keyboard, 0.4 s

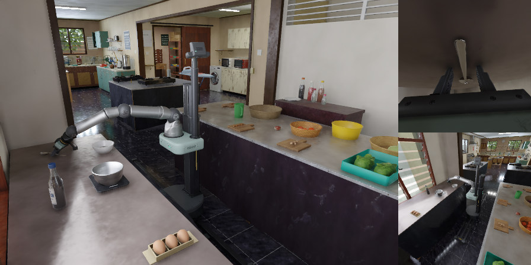R -993 697 1639, -68 73 7, -11 0 -99, 44. Base. Camera 712, 0 32 95, 100 0 0

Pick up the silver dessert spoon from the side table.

> a1 f1 x23
